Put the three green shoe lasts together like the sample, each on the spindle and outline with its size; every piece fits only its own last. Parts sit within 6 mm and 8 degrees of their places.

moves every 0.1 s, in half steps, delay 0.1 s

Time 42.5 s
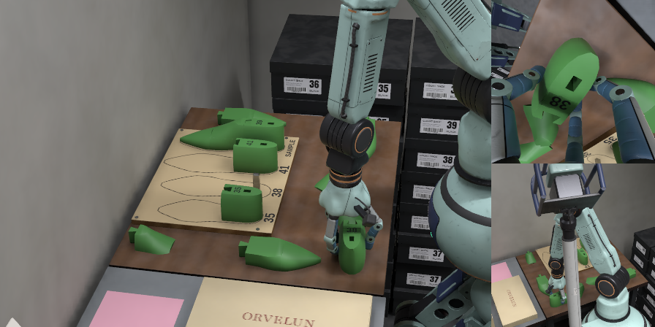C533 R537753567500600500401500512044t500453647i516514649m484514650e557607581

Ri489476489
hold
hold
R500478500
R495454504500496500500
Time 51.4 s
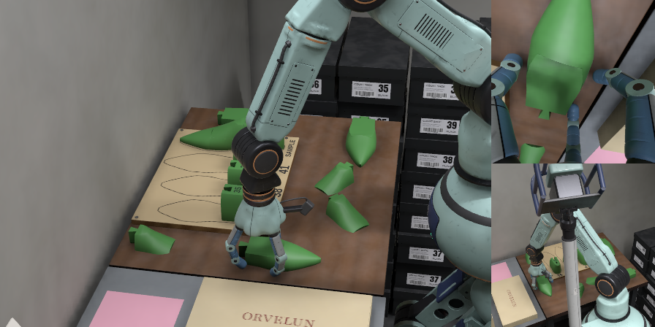C533 R497757561500600500460500408085t500423647i532519647m467519647e541622578

hold
Rt500510500i491495500m508495500
Rt500519502i489494500m511493500
Rt500519501m510494500
Rt500518499
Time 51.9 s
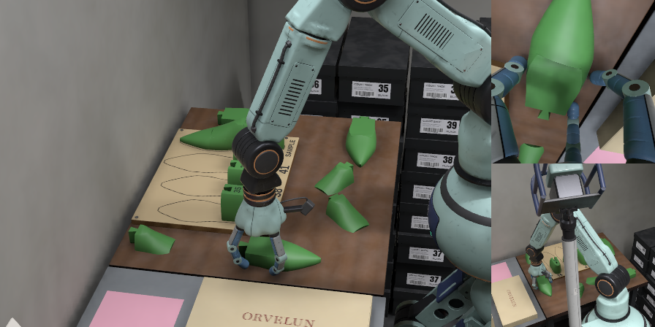C533 R497757561500600500461500408070t500432647i527515647m473516647e541622578

Rt500520498i496497500m507495499
Rt500523497i494493499m509491498
Rt500527496i492489497m512486496
Rt500531495i491483495m512481493
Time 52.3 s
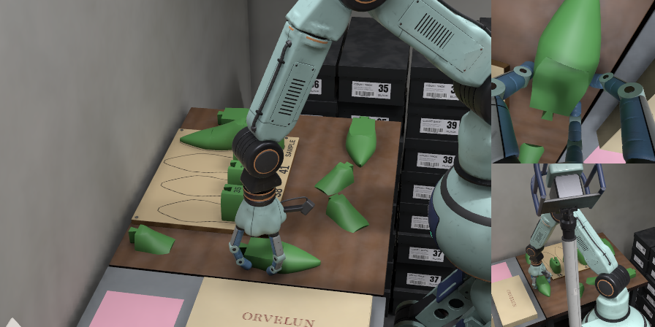C533 R497757561500600500461500408062t500442647i524517648m476518648e541621578

R500502500t500535494i489479492m512477491
Ri489475491m511475491
hold
hold
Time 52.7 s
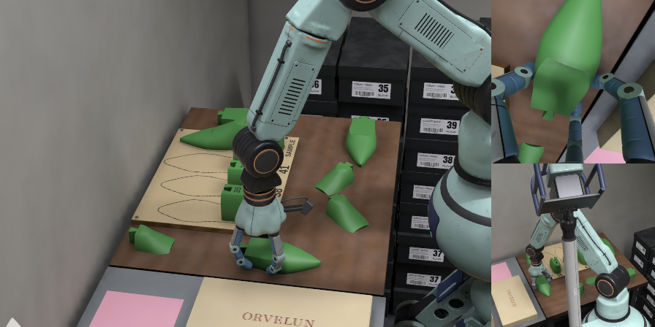C533 R497757561500600500461500408060t500443646i523517648m477517648e541621578

R499474503500506500500t500509501i498493499m502493498
R497448508500514500500t500514500i496489497m503489496
R489434520500534500500t500521500i495485495m504485495
R482432531500556500500t500528498i494482494m505482494
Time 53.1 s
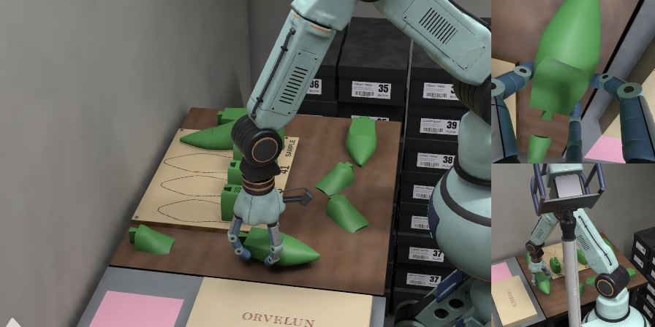C533 R497750562500600500453500412061t500442647i523517648m477517647e544618579

R478442537500568500500t500534495i493479492m507479492
R480458536499570498500t500536494i492478491m509477491
R478468537499574498500
R478474537500572500500
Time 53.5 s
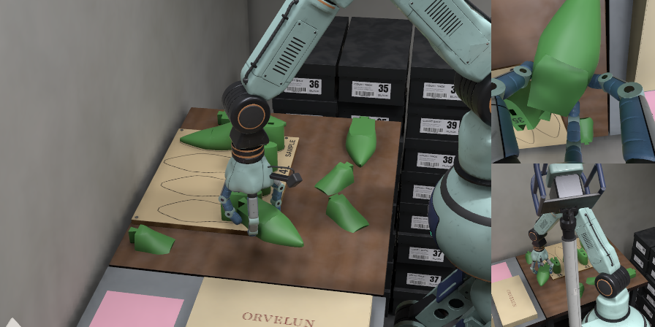C533 R492739570500600499416499446060t500441647i522516647m476515646e549612585

R479480539501572502500
R479482539501572502500
R478484537500572500500
R478486537500570500500
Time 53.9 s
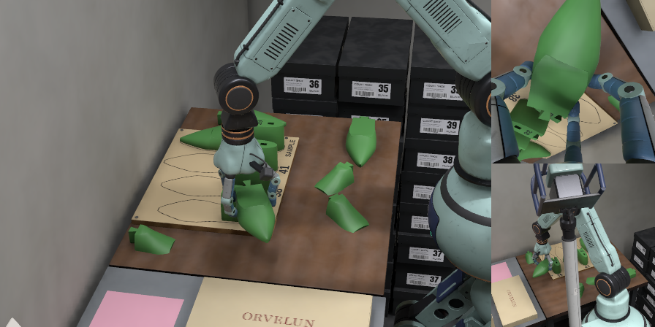C533 R487734578499600499400499499060t500441647i522516646m476515646e550611588

R479490539502572499500
R479492539502572499500
R480492536501570502500
R480494536501572502500
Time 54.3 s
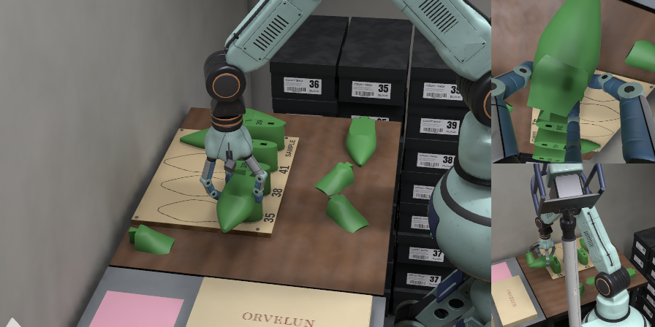C533 R483732587499600500414499552060t500441647i522516646m476515646e549612592

R480496536501572502500
R478498537501570502500
R479498539501570502500
R479500539503574501500
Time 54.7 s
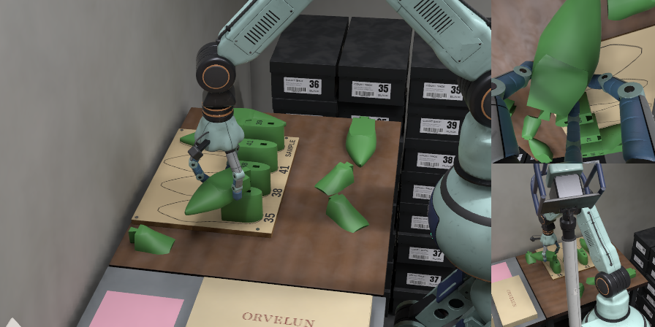C533 R478731595498600501454498589060t500441647i522516646m476515646e547614595

R478502537502574499500
R478506537500570500500
R481508533501564502500
R484510530503558501500
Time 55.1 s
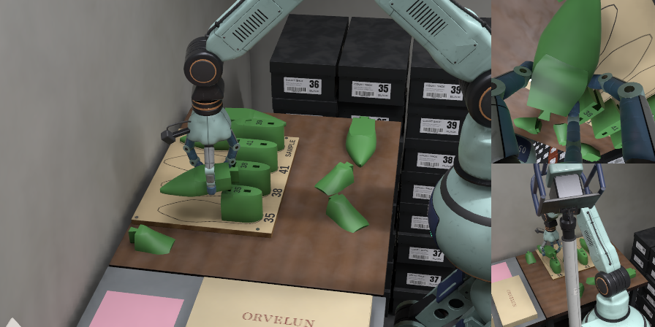C533 R473732603499600503507497600059t500441647i522516646m477514646e544617598

R487512522503542501500
R491516514501528502500
R497510508501516502500
hold
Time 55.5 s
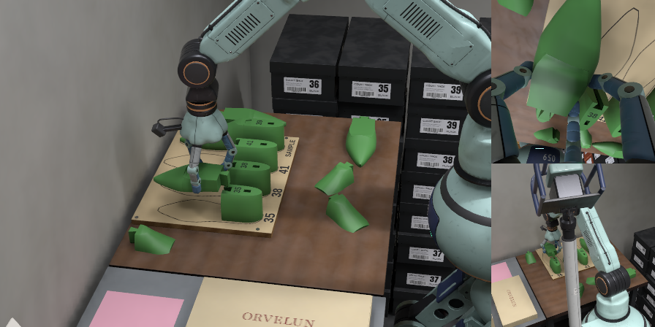C533 R471735608500600504534497594059t500441647i522516646m477514646e541621600

hold
hold
R502504499495494504500
R503506501494492507500
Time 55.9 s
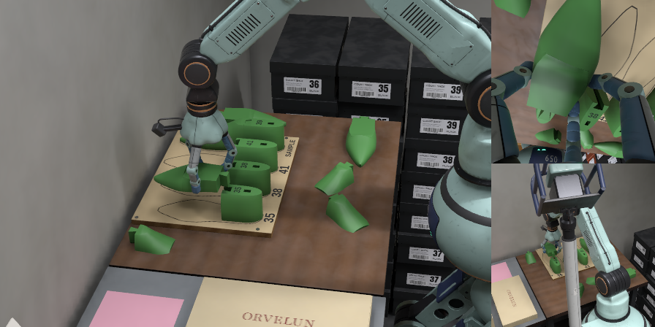C533 R471736608499600504536497593059t500441647i522516646m477514646e541621600

R503504503496496506500
R503502501
R500504500
R500506500
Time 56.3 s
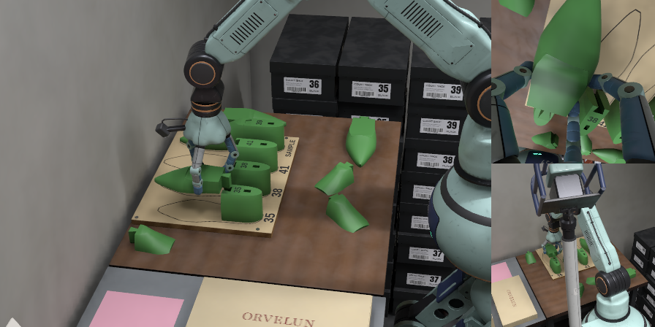C533 R471737608496600501533500594059t500441647i522516646m477514646e542620601

R500506500
R500506500
R500506500
R500506500
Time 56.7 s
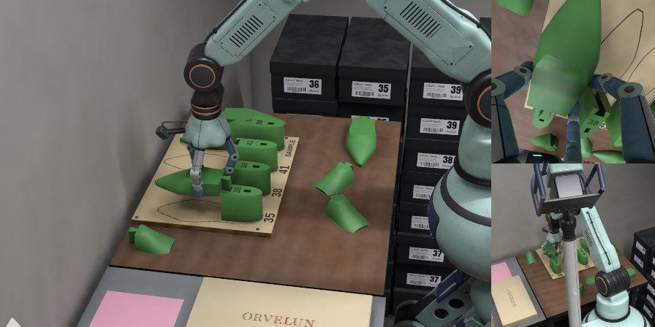C533 R471738608496600501533500594059t500441647i522516646m477514646e541621601

R500504500
hold
hold
R501510497500498500500
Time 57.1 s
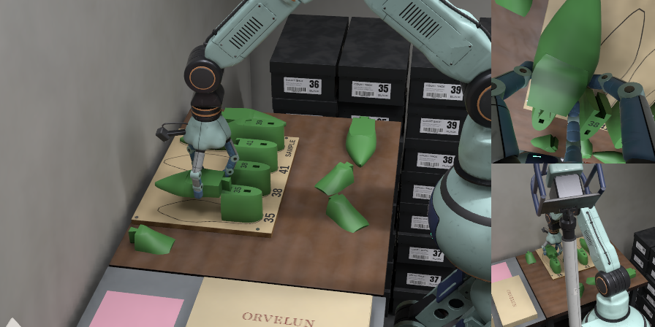C533 R471739608496600501533500594059t500441647i522516646m477514646e540621601

R501524497
R499534498501498502500
R497536499501496502500
R499538498
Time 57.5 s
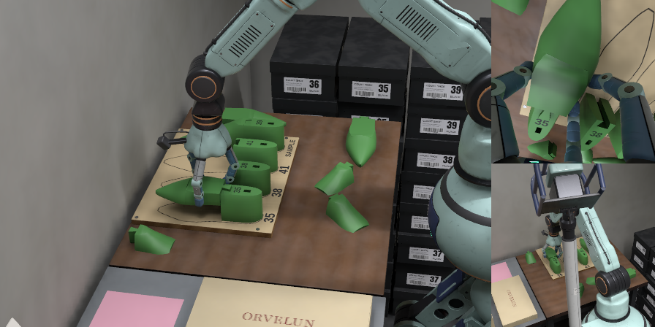C533 R471745608495600501532500595059t500441647i522516646m477514646e538623601

R500538500
R500530500
R500522500
R500514500
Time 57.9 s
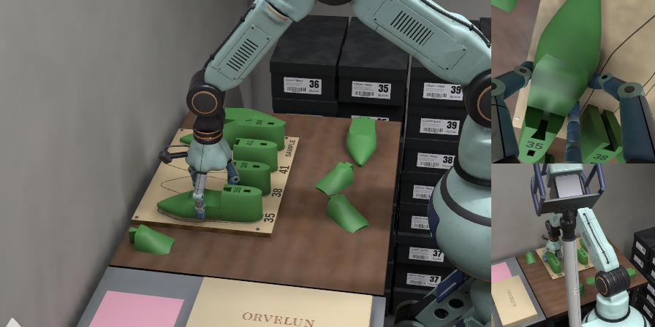C533 R471753608495600501531500595059t500441647i522516646m477514646e535628601

R500508500
hold
hold
Rt500487499i512507500m490506500
Rt500483498m488507499
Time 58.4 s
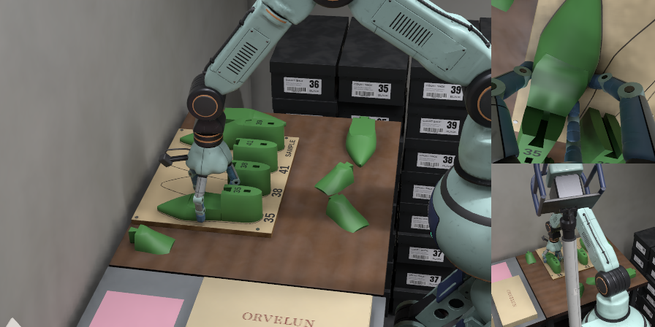C533 R471754608495600501531500595059t500441647i522516646m477514646e534629601

Rt500481496i512507499m488507499
Rt500486498i509505500m491505500
Rt500497501i502500501m500500501
Rt500504502i499497501m503497501
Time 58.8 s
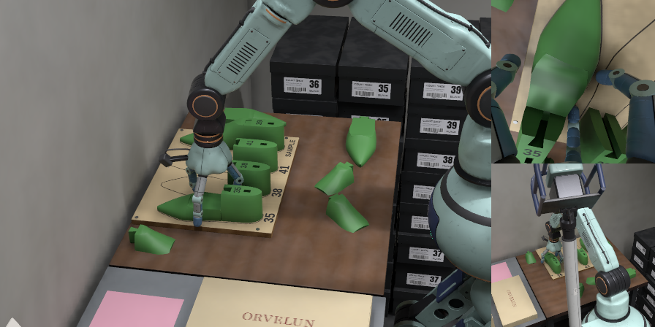C533 R471754608495600501531500595092t500421644i535523646m464521646e534629601

Rt500507502m505497501
hold
Rm502499500
Ri499499500
hold
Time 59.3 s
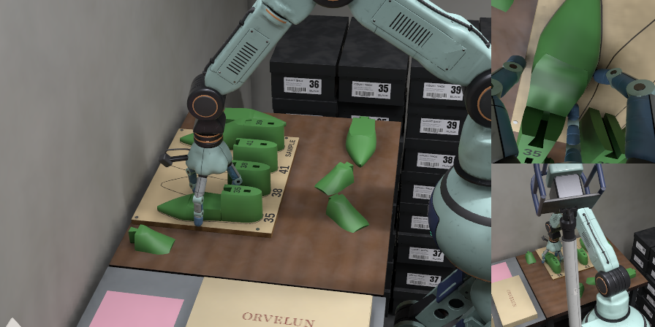C533 R471754608495600501531500595082t500427647i533519647m469518646e534629601

hold
R501474502
R501442502
R506414504500498500500
R516400513499494498500
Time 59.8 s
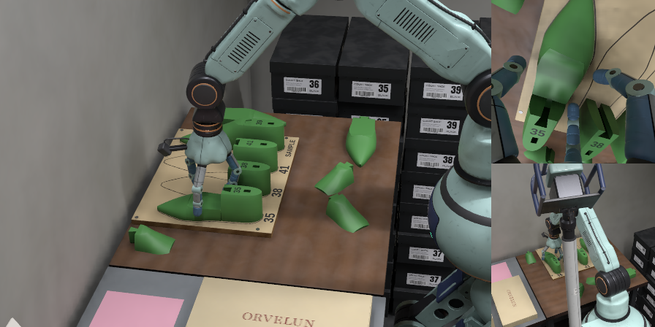C533 R471746608495600501530500595081t500427647i532519647m469518646e537625601

R546418540499478498500
R578450566499460498500
R594472579499452498500
R597484580499450496500
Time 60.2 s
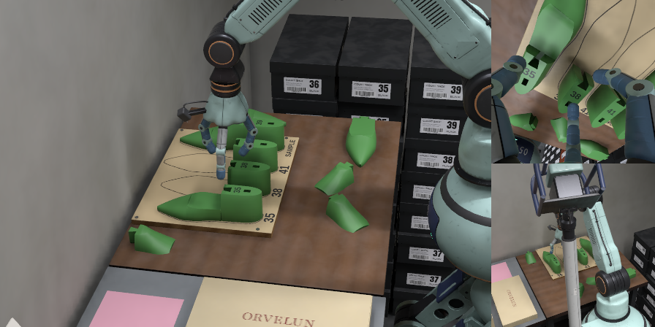C533 R483730618495600500510501599081t500427647i532519647m469518646e550613604

R597490582500448496500
R598496583501448497500
R599500581501450497500
R599504581501448497500
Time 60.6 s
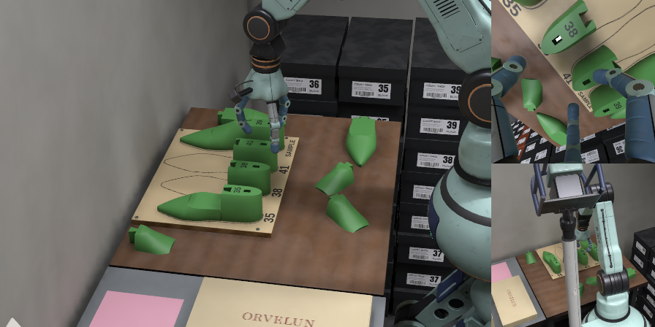C533 R505728636496600498471500596081t500427647i532519647m469518646e562606609

R597508580501450497500
R597512582503450497500
R597516582503450497500
R599520579503450497500
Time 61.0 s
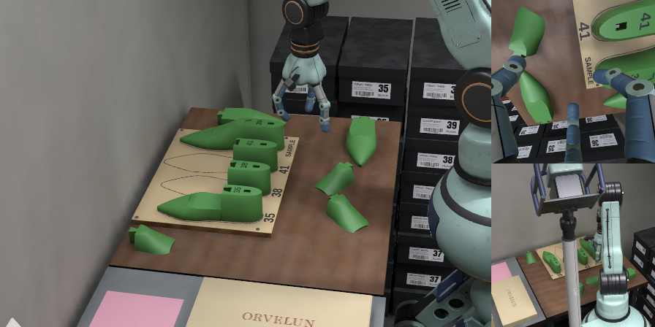C533 R526730654498600498437500578081t500427647i532519647m469518646e570603615

R596528578503450497500
R591536576501452497500
R581546569501458497500
R568552557504466499500
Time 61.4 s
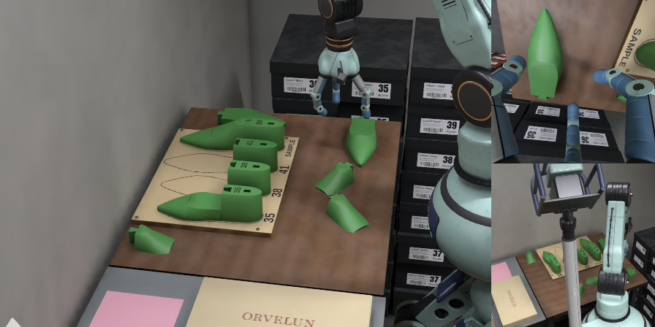C533 R547737671499600498413500550081t500427647i532519647m469518646e573604624

R543550537504478499500
R522544517502488499500
R507526506
R503508501
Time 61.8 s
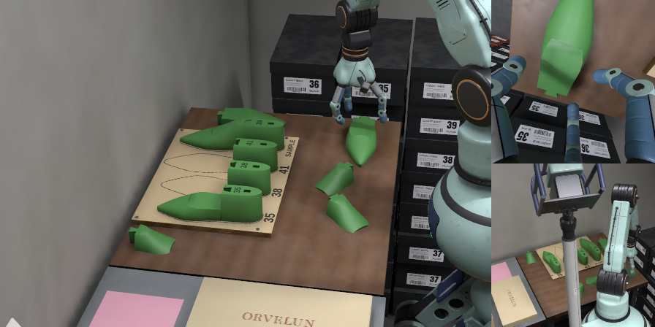C533 R555747677500600499407500536081t500427647i532519647m469518646e573610635

hold
hold
R499516503
R498532505
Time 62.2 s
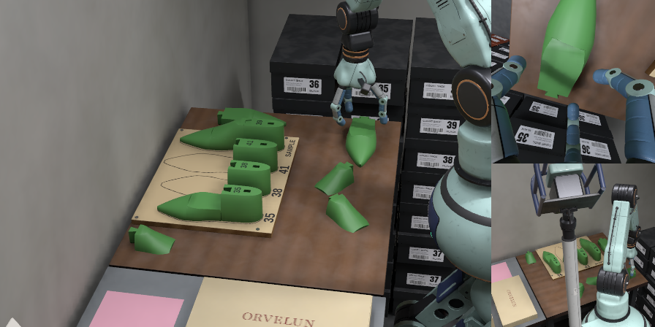C533 R555747678500600500407500536081t500427647i532519647m469518646e573610636

R500540504
R501540502
R500532500
R500522500
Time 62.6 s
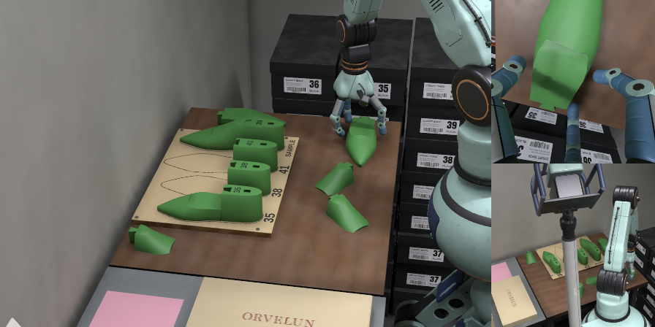C533 R555756678500600499407500537081t500427647i532519647m469518646e570615641

hold
hold
R499500498
hold
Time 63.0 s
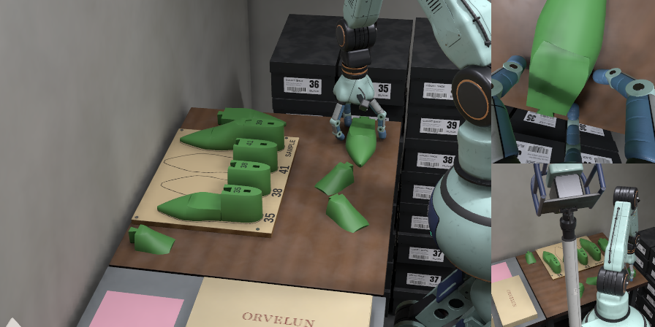C533 R555757678500600500407500537081t500427647i532519647m469518646e569617643

Rt500511500i492495500m509494500
Rt500524501i489493500
Rt500523500i490494500m508495500
Rt500522499m506496500
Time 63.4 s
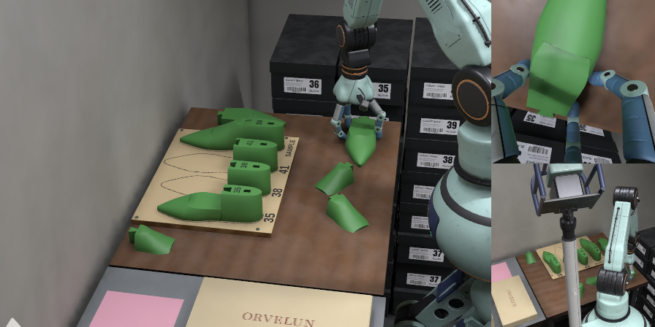C533 R555758678500600500407500537063t500440647i525515647m475516647e569617642

Rt500528496i493494499m508492499
Rt500533495i490489497m511487497
Rt500535493i488484494m512481494
Rt500534493i487479493m512477492
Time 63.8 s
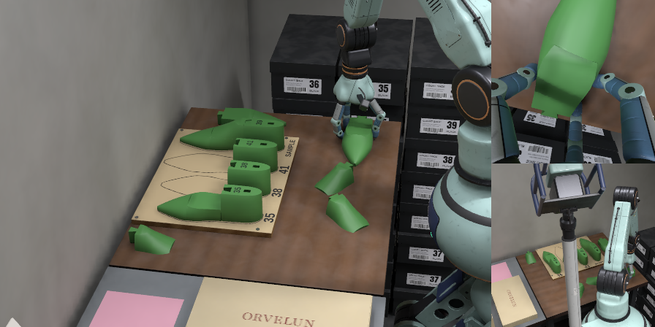C533 R555757678500600500407500537061t500447647i524520648m476520649e569617642

Rt500535492
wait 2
R498478501
R496452500499502498500
R477430492499514498500
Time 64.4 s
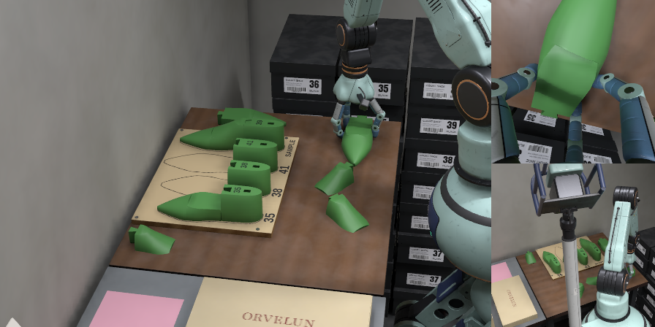C533 R555756678500600500407500536060t500447647i523519649m476519649e569616641

R452422483500526500500
R425430474500540500500
R406444469500552500500
R396458466500560500500
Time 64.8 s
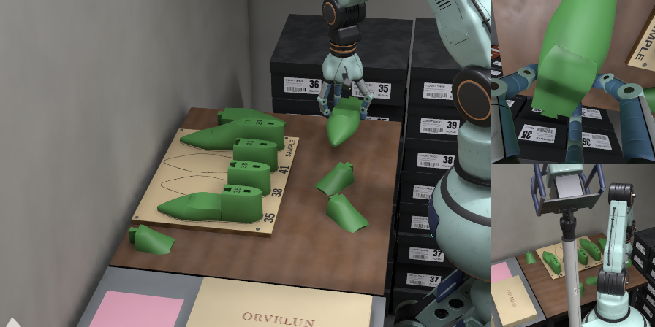C533 R545740675500600500415500553060t500447647i523519649m476519649e571608630

R393468463500562500500
R393478463501560502500
R387484461501562502500
R387490461499562503500
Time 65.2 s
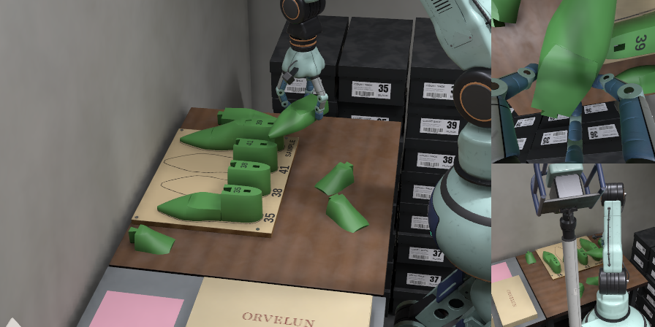C533 R522733667500600501448499585060t500447647i523519649m476519649e565608623

R386494462499564503500
R387498461501564502500
R392504462501562502500
R402510466501554502500
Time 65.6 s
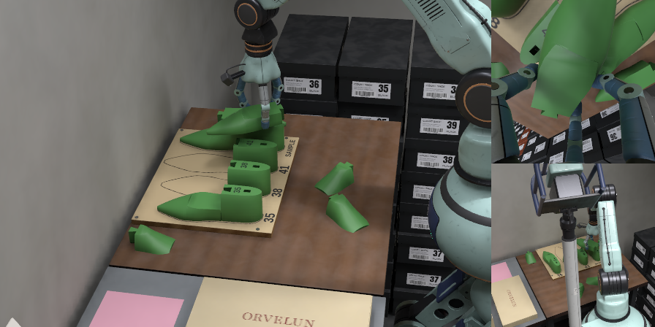C533 R497731658500600502493498600060t500447647i523519649m476519649e554614620

R418514473501546502500
R440518479501534502500
R462520487501520502500
R483512494499510503500
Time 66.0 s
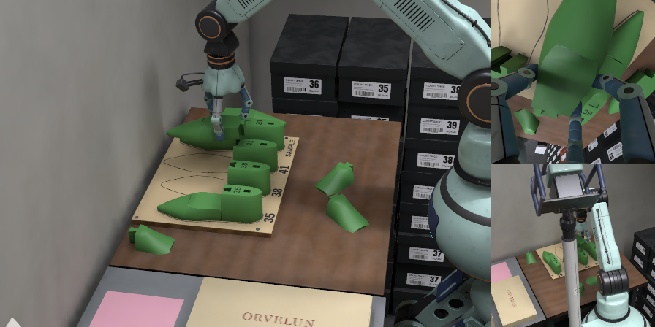C533 R480733652501600503526497597059t500447647i523519649m476519649e544623619

R495504498499504503500
hold
hold
R501500502502498506500
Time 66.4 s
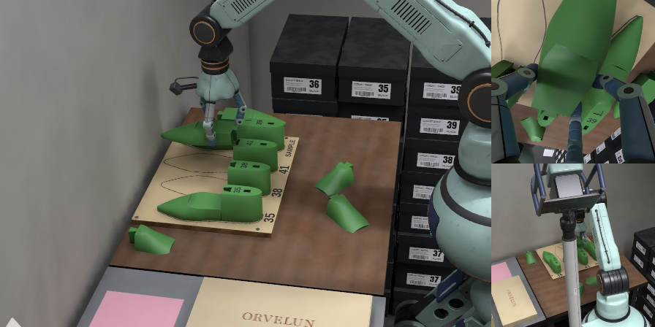C533 R477736651501600502533498595059t500447647i523519649m476519649e542625619

R500502504505498507500
R500502504
R501504502501500502500
R500506500
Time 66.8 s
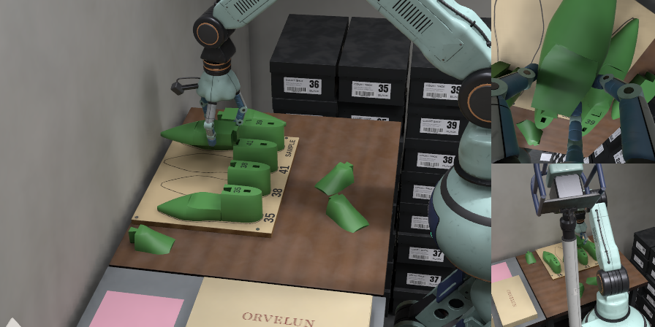C533 R477736651498600504532496595059t500447647i523519649m476519649e543624619

R500504500
R500506500
R500506500
R500506500
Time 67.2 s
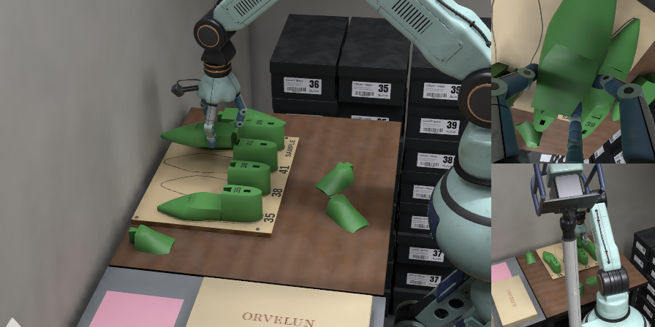C533 R477737652497600504532497595059t500447647i523519649m476519649e543624619

R500506500
hold
R500502500
hold
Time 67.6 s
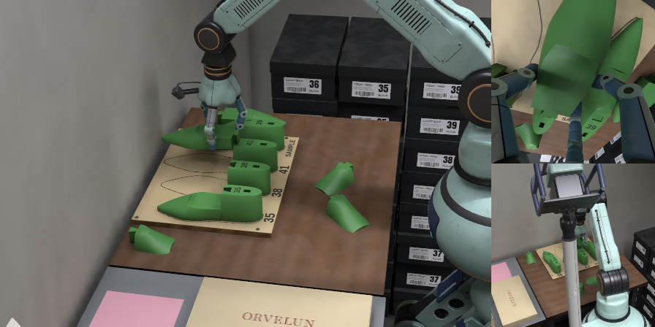C533 R477739652497600504532497595059t500447647i523519649m476519648e542625619

hold
R500510500
R502524499501498502500
R502534499
R500536500
